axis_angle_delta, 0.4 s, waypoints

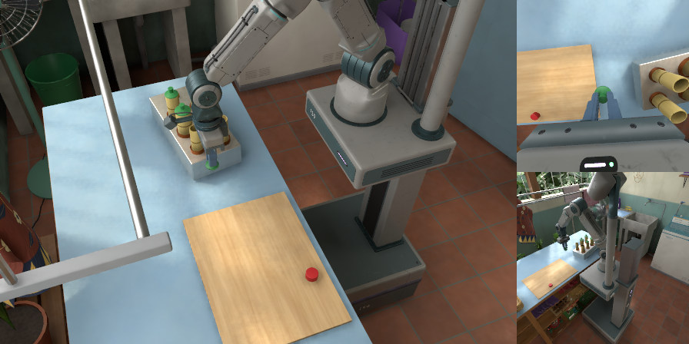R 525 78 984, -1 1 -100, 0 -100 -1, 14. Base. Camera 712 947 1896, -23 -63 -74, -94 34 0

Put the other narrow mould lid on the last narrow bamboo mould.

position: 0.5 -11.4 2.3; rotation: -0.90 0.42 -0.10 0.3; gripper: 0.0
base: 0.0 0.0 0.0
